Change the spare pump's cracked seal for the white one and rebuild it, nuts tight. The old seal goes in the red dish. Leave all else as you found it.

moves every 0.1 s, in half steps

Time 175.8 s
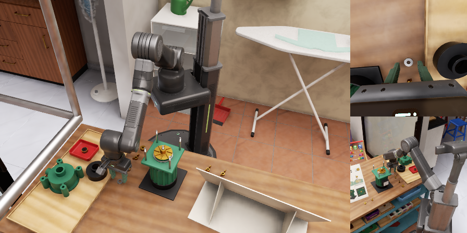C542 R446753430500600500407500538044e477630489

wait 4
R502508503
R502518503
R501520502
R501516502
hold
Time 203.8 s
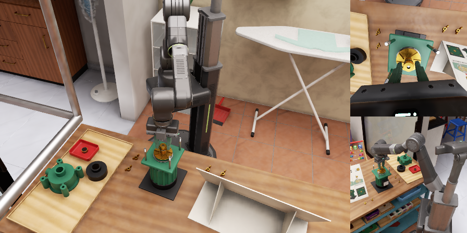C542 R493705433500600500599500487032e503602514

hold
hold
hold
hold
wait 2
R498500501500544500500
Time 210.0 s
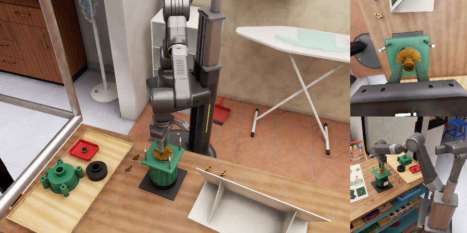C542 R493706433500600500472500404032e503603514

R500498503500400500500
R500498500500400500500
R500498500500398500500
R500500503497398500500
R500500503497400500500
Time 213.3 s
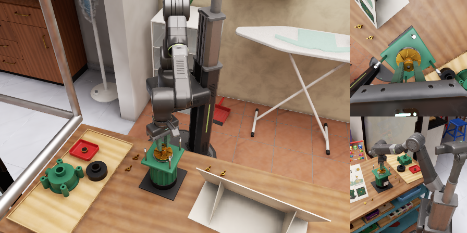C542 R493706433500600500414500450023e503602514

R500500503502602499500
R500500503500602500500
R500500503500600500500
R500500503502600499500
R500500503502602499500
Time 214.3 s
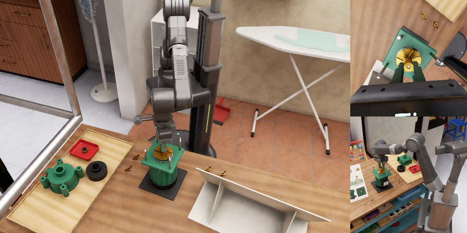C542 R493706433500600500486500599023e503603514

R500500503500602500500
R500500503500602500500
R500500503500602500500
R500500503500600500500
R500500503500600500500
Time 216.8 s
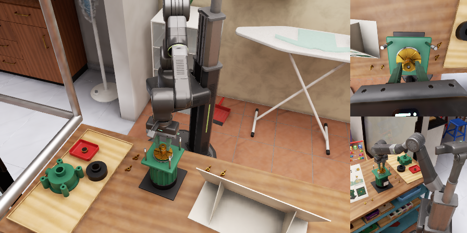C542 R493706433500600500402500518032e503603514

R501500502500400500500
R501498502498400501500
R500498503498398501500
R500498503500398500500
R500498503500400500500
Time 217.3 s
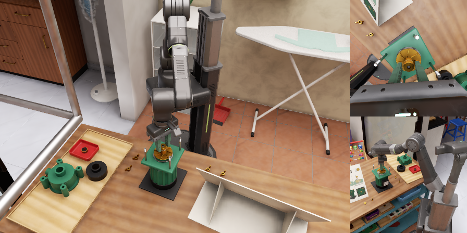C542 R493706433500600500430500429032e503603514

R498500501500400500500
R498500501500398500500
R500498503500398500500
R500498503500400500500
R500498503499400498500
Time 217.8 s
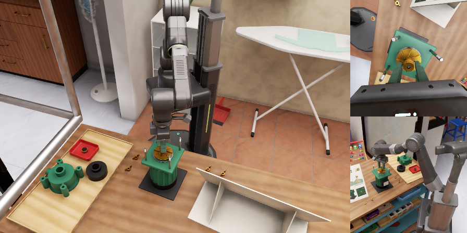C542 R493706433500600501519501402032e503603514

R500498500499398498500
R498498501498398501500
R500500503498398501500
R501498502500400500500
R500498503500406500500
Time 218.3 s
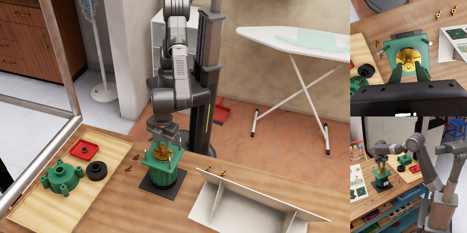C542 R493706433500600500592500461032e503603514

R500500503500442500500
hold
R500498500500498500500
R498498501499500498468
R500498503
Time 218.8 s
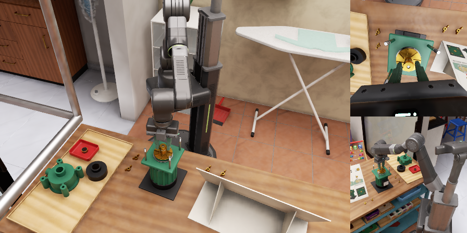C542 R493706433500600500599500487032e503603514

R500498503
hold
hold
hold
R500498503500542500500
R500500503501586502500
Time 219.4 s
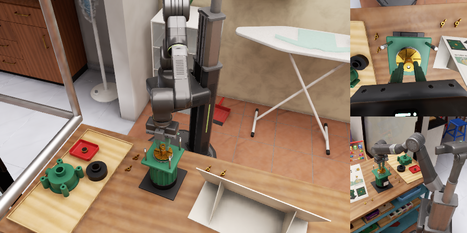C542 R493706433500600500593500464024e503603514

R500500503501600502500
R500500503500600500500
R500498503500600500500
R500498503500600500500
R500498503500600500500
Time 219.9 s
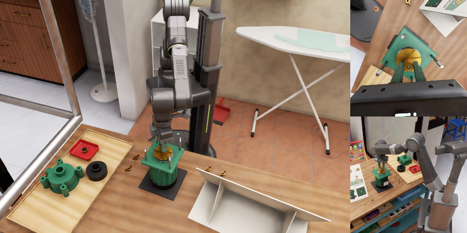C542 R493706433500600500524500403024e503602514

R500498503502600499500
R501498502502600499500
R501500502500600500500
R501500502500600500500
R500500503502600499500
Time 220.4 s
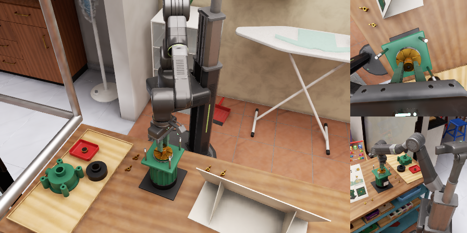C542 R493706433500600500441500419024e503602514

R500498503502598499500
R500498503502600499500
R501498502502600499500
R501498502502600499500
R501498502500600500500
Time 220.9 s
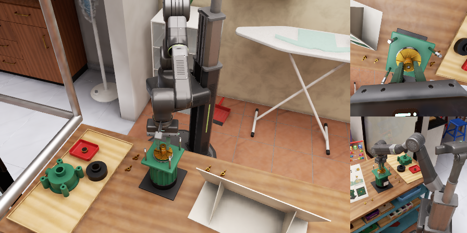C542 R493706433500600500401500512024e503603514

R498498501499600498500
R498500501499600498500
R498500501500600500500
R498498501500600500500
R500498503500600500500
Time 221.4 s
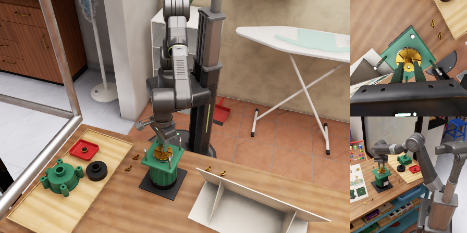C542 R493706433500600500453500588025e503603514

R500498503500600500500
R500500503500600500500
R500500503500602500500
R500500503500596500500
R500500503500560500500
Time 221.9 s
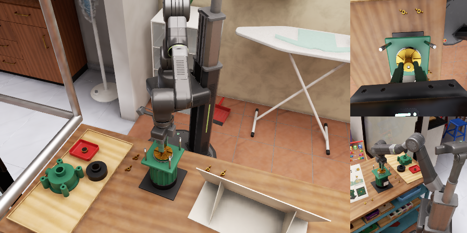C542 R493706433500600500539500592025e503603514

hold
hold
hold
R500498503500532500500
R500498503500556500500
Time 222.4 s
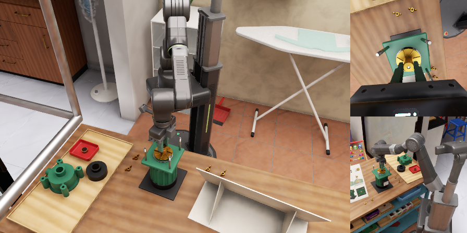C542 R493706433500600500555500583025e503603514

R500498503500540500500
hold
hold
R501500502500500500516
hold
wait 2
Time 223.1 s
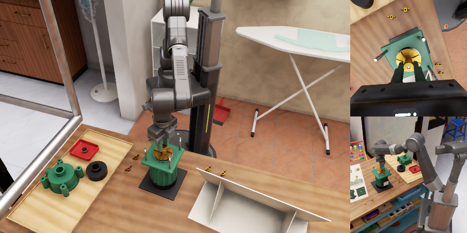C542 R493706433500600500565500576030e503603514

hold
R498498501
R498494501
R500484503
R500472503
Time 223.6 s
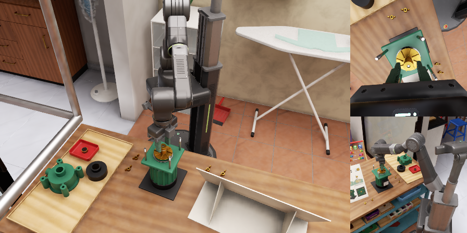C542 R493704433500600500564500576040e503602514

R500464503
R494462502500498500520
R475464504500484500500
R452470506500470500500
R433482508500464500500
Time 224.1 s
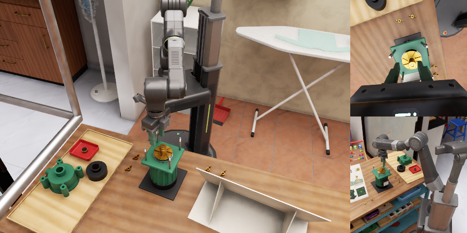C542 R485695434500600500552500586055e500600518

R423494508500462500500
R419498509500462500500
R419500509500464500500
R419500509500464500500
R419498509498462501500
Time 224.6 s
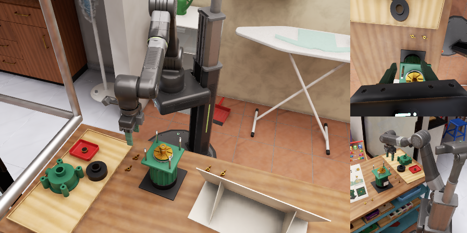C542 R463695435500600500518500598060e491601517

R419498509498462501500
R419498509500464500500
R419500509500464500500
R420504510500462503500
R422512509500462503500
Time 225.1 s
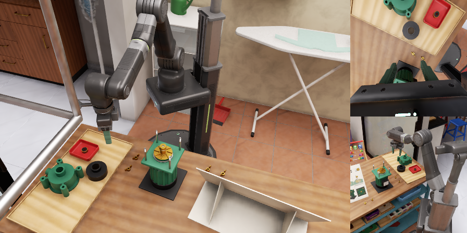C542 R440696437500600500482500598060e481603515

R426522508500464500500
R433538508500464500500
R442552506498462501500
R455562507498462501500
R466568505500464500500
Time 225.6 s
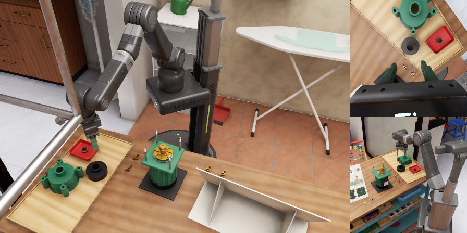C542 R424710439500600500448500586060e471610509

R478574504501464502500
R485578504500464503500
R494578505498464501500
R498576504500462500500
R500568503500462500500
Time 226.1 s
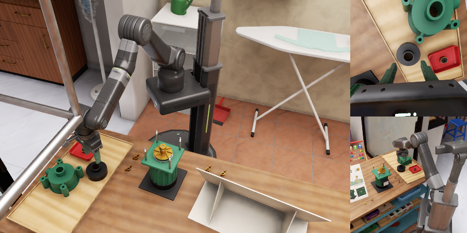C542 R421732439500600501421500561060e466619501

R501556502498464501500
R502538503498464501500
R502524503500466500500
R501512502500478500500
hold
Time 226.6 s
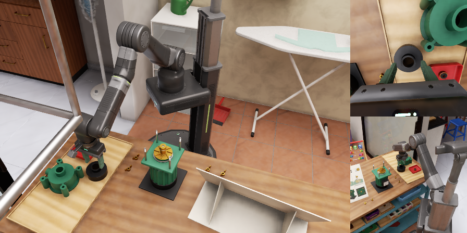C542 R421740439500600500407500538060e464624498

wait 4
R502496503
hold
hold
hold
R501516502
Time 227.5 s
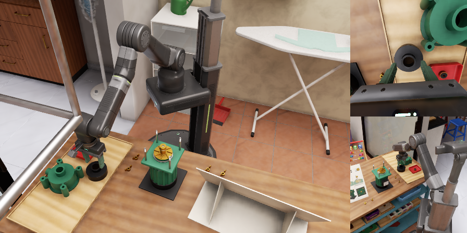C542 R421740439500600500407500538060e464624498

R501532502
R501534502
R501524504
R501512504
hold
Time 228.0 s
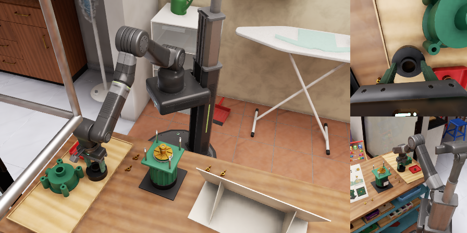C542 R421747439500600500407500538060e463628495

hold
R501498502500500500460
R501498502500500500460
R501498502500500500460
hold
R501498502500500500460
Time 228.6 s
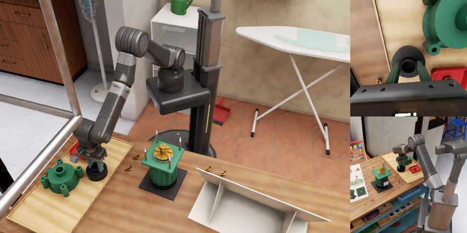C542 R421747439500600500407500538041e463628495

R501498502498500501490
R500498503498500501490
R501498504500500500490
hold
R501498502
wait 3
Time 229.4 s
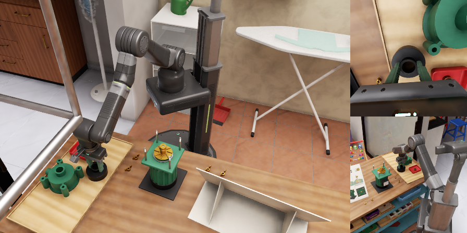C542 R421747439500600500407500538041e463628495

R501478502
R501456502
R501430502
R500412503
R500398503
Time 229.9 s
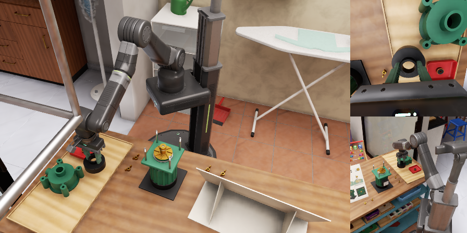C542 R421731439500600500407500538041e466621500

R502392503
R506392501
R511392502
R520394500
R533400500
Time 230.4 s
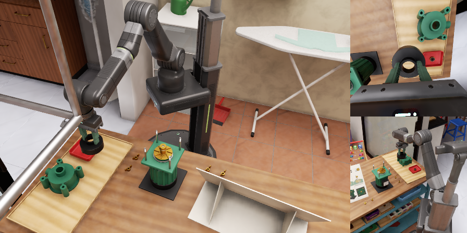C542 R424701439499600500408500538041e471609510

R554412499
R575426496
R591450494
R601472494
R606488495
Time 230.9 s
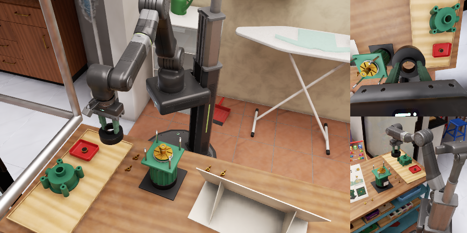C542 R448687437499600500407499538041e483601517

R608494494
R608498494499500498500
R606498495
R606498495
R605500493
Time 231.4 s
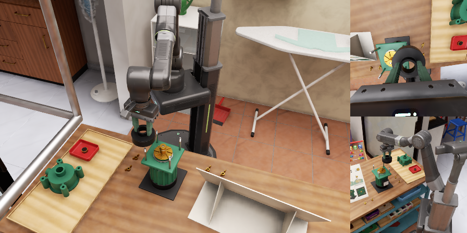C542 R478687434499600500408499538041e495598520

R598508494
R584518495
R550528497
R518532501
R502518503
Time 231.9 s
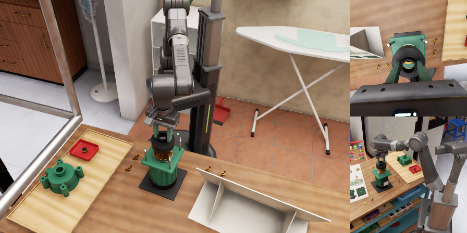C542 R493693433500600500408500538041e502599519

R500504503
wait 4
R498498501
hold
hold
hold
R500514503
R500530503
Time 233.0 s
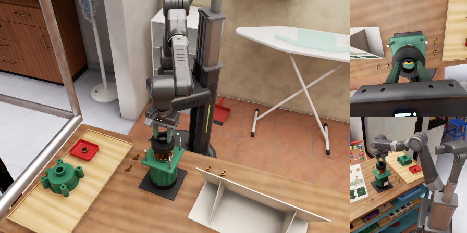C542 R493695433500600500408500538041e502600518

R500538503
R500538503
R500534503
R498528501
R498520501
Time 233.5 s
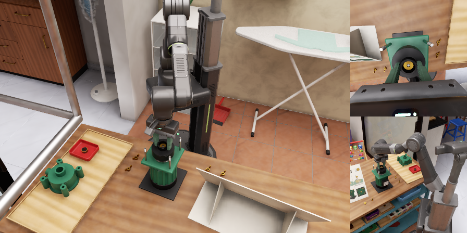C542 R493705433500600500407500538041e503602514

R501516502
R500512503
R500510503
hold
hold
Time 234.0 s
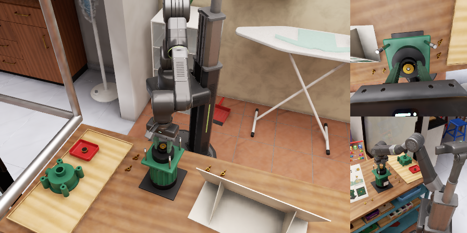C542 R493708433500600500407500538041e503603513

hold
R501500502500500500516
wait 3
R498498501
hold
R500492503
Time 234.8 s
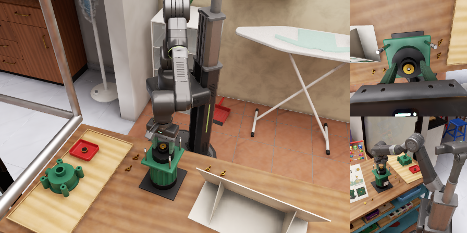C542 R493709433500600500407500538057e503603513

R500480503
R500470503
R500464503
R486458501500500500503
R457450500
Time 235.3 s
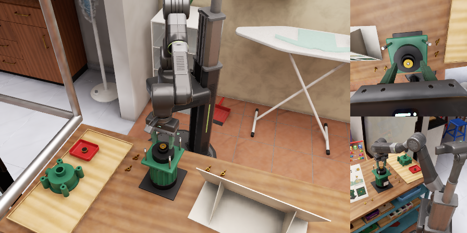C542 R492700433500600500407500538057e502601516

R429458499
R408480497
R395496497
R391500495
R392500496
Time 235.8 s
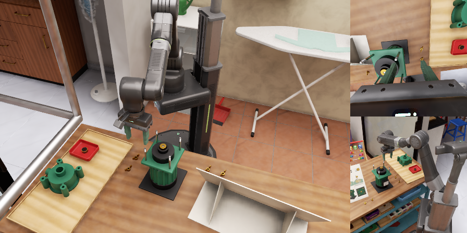C542 R466695432500600500407500538060e491602514

R393500498
R393498498
R392498496
R392498496
R393498498
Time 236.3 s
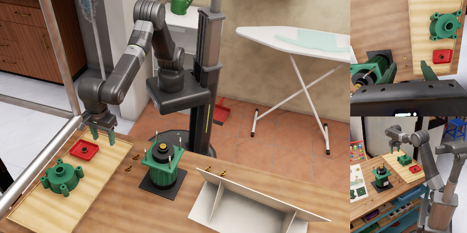C542 R436695430500600500407500538060e477609509

R395498497
R395500497
R395504497
R396512498
R403530498
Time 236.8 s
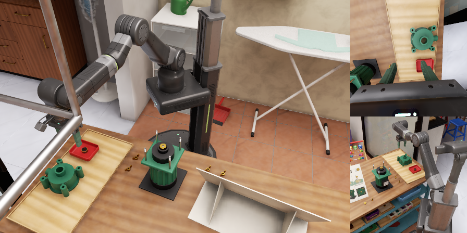C542 R409696429500600500407500538060e461621502

R414554499
R434574499
R453588501
R471594502
R486594501
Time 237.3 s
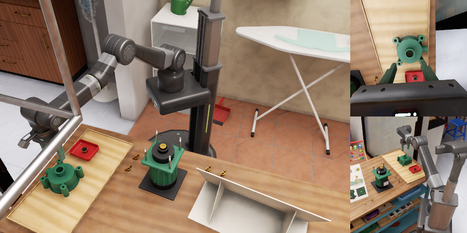C542 R389718428500600500407500538060e449637495

R496578501
R500554503
R500530503
hold
hold
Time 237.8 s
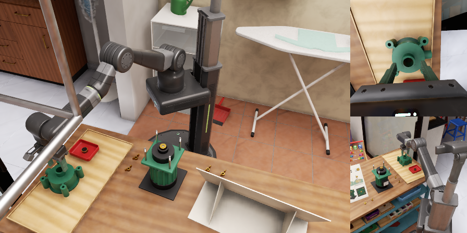C542 R388732428500600500407500538060e447643493

R502496503
hold
R501510502
R501530502
R501540502
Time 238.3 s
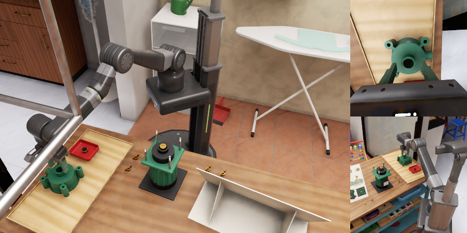C542 R388735428500600500407500538060e447644492

R501538502
R501526502
R501510502
hold
hold
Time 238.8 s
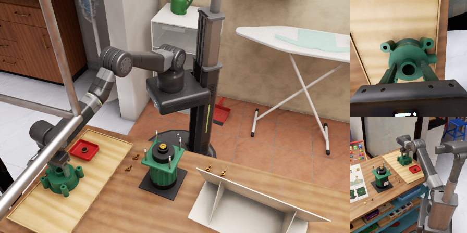C542 R388741428500600500407500538060e446647491

R500496503500500500460
R500498503500500500460
R501498504500500500460
R502498503
R501496502500500500460
R501498502500500500490
R501498502500500500490
R501498502500500500490
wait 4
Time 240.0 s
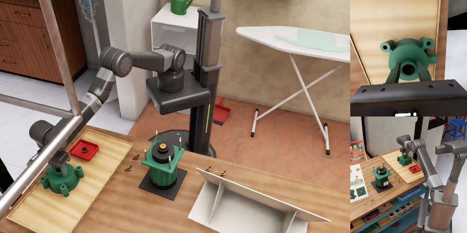C542 R388741428500600500407500538040e446647491

R501478502
R501456502
R500422503498500501500
R500392503
R500384503
